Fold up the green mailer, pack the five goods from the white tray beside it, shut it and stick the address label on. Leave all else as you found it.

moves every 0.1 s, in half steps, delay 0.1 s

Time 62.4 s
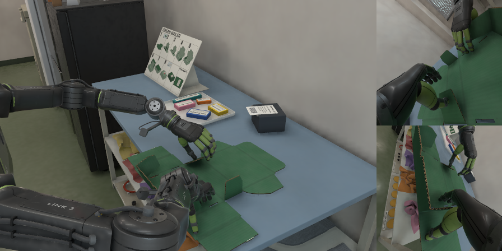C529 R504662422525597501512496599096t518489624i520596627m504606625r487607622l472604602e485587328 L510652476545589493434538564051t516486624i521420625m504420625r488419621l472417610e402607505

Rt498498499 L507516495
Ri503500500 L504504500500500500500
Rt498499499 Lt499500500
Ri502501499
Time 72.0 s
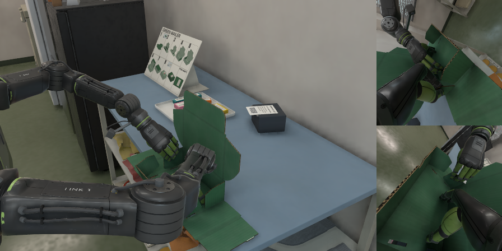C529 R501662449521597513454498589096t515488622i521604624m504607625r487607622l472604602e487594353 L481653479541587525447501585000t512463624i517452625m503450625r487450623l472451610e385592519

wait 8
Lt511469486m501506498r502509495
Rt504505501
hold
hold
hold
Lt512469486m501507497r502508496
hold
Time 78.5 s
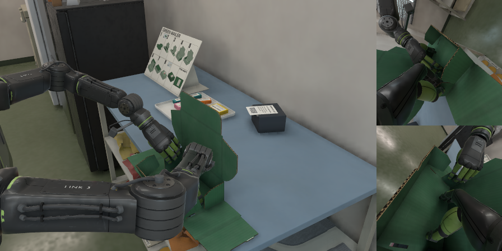C529 R501662449522597511459499591096t517492623i522602625m504607625r487607622l472604602e487592353 L483653480542588522452501588000t519458623i523446627m503447627r487448621l472451610e386593518

R502512492494508499500t501500500 L511512514502506501500
R501512494496506500500 L507512513502502501500t504476488i498519493m501512494
Lt502476488i495517494r500503499
Li493515494
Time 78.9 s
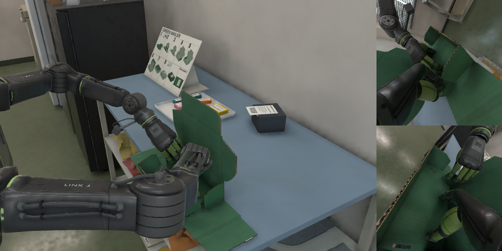C529 R501662449522597510464499593096t517492623i522602625m504607625r487607622l472604602e487591353 L484653481543588520456501590000t522458623i527446627m504448626r487449621l472451610e387593517

Ri500489502
L503512508t500475488i496517493r501503499
hold
Lt499475488
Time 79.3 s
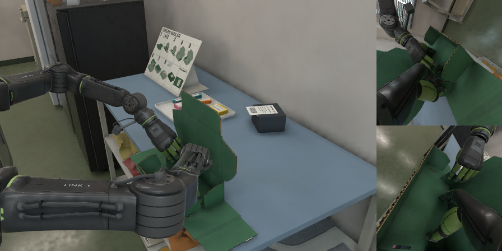C529 R501662449522597510464499593096t517492623i521602625m504607625r487607622l472604602e487591353 L484653481543588520456501590000t521459623i525447626m504449626r487449621l472451610e387593517

Lt498475488i494514495r501504498
hold
Rt500501501i500489503 Lt497475489i494516494m501512494
L498514508501494503500t498471485i495522491m501514492
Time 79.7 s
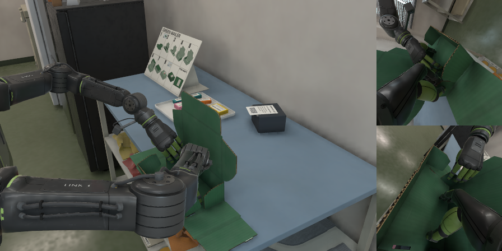C529 R501662449522597510464499593096t517492623i521602625m504607625r487607622l472604602e487591353 L484653481543588520456501590000t521458623i524446627m504448626r487450621l472451610e387594517

Rt500501500 L491516504501486503500t498470484i496523490
Ri500490502 L486518502499484502500t498469483m500515491
Ri499491502 L487518503499490502500
R502494492t499500500e502482501 Lt500469483i497523490m500517490r501507497l502502499
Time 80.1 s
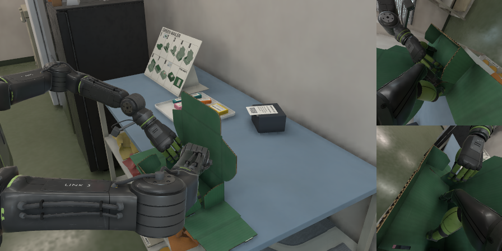C529 R501662449522597510464499593096t517492623i521601626m504607625r487607622l472604602e487591353 L484654480542588523450501586000t518458623i521447626m505448626r487448621l472450610e386592518

R500452491i499492502 Le499494502
R497412494t499498501i500495501
R493392496t499497500i501508498 L492514503
R494398495500504500500t499506501i501502498m500489500r500489500l500497502e500444487 Lt499469483
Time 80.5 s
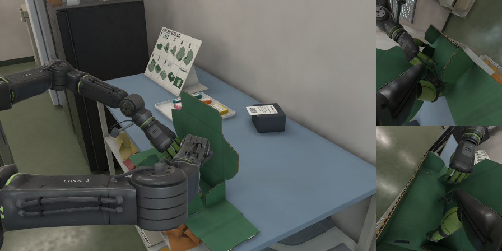C529 R501650447523597508464501593094t516491624i520594627m504607625r487607622l472604602e488581350 L484654481542588523449501586000t518459623i522447626m504449626r487449621l473452609e386591518

R499406488504508502500i500501499e498450474
R502428479508514506500i500498499m500496500r500496500l500496502e497466462
R507460470513524509500i500501500m500501500r500498500l501495503 L493514501501498503500
R510484467515530510500t500507501i500498500m500499500
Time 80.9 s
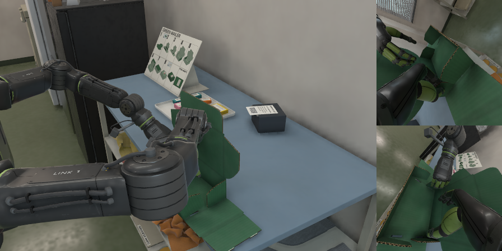C529 R500634445522597509470498595084t515497624i521596626m504597625r487597622l472601604e488574345 L483654481541588523449501586000t517459623i522448626m504449626r487450621l473452609e386591518

R510496463517530511500t499500500i500500499
R509498464518530509500t500499500
R509500464518530509500i500501500
R509500464518530509500 Lt498469483
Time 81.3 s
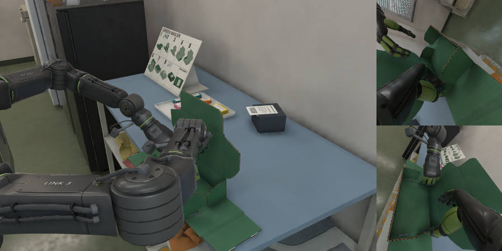C529 R503632438517597517492484598082t515499625i521595625m504597625r487597622l473595607e486573333 L483654481541588524449501586000t517459623i522448626m504449626r487450621l473452609e386591518

R510500463517530511500t500499500l499502499e486500452
R508500463517530511500e486508457
R508500463515530510500
R509498464515530510500
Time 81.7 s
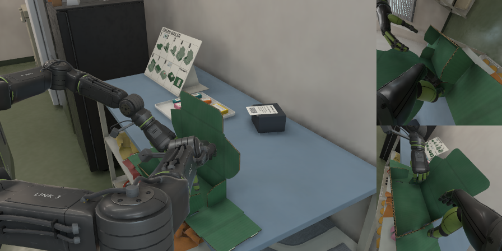C529 R505632429515595527518470594084t515498625i521596626m504596625r487597622l473595607e483575319 L483654481541588524449501586000t517459623i522448626m504449626r487450621l473452609e386591518

R511500465518530509500 Lt497469484m501516490
R517500466518528509500
R530500468516526508500
R545498478511522506500
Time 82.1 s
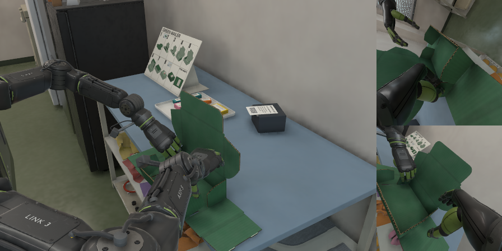C529 R509632422514592536540461583084t515498625i521596626m504596625r487596622l473594607e478583310 L483654481541588524449501586000t517460623i522448626m504449626r487450621l473452609e386591518

R557500494505512503500
R544498489
R501498458500500500500
R469500430501504503500t500504500i500496500m500495500r500495500l500496502 Lt496469484l500499500
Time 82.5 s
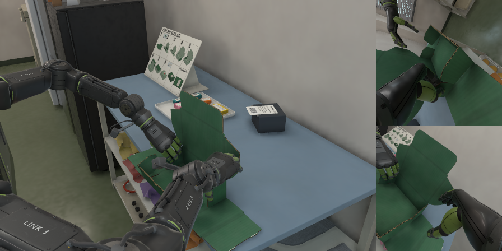C529 R519632419515591538547459578084t515498625i521596626m504596625r487596622l473594607e477583307 L483654481541588524449501586000t517460623i522448626m504449626r487450621l473452609e386591518

R458510420502512510500
R464518425502520517500t500504500m500495500r500495500
R472524436502526521500t500504500i500497500m500495500r500496500
R477526443502528521500t500504500i500496500
